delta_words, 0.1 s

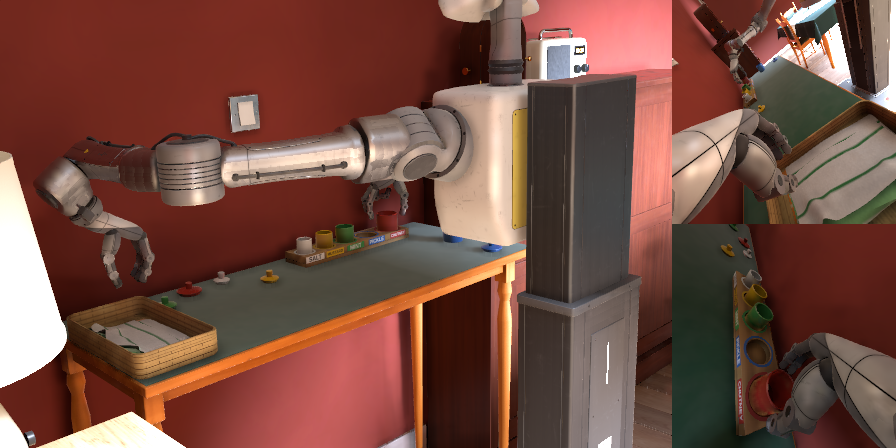R 120 521 2194, -1 98 17, -100 0 -3, 71, tips 12 7 134, 26 95 136, 7 95 135, -11 43 71. L -431 470 1513, 0 100 0, -75 0 -67, 32, tips 15 -27 134, 25 -75 135, 6 -75 135, -11 -76 132. Base. Camera 596, -1 24 97, 100 4 0

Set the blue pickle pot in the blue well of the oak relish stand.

R right 14 up 22 near 7 open 1t500500500i500500500m500500500r500500500 L right 0 open 1t500500500i500501500m500501500r500501500 B500500500
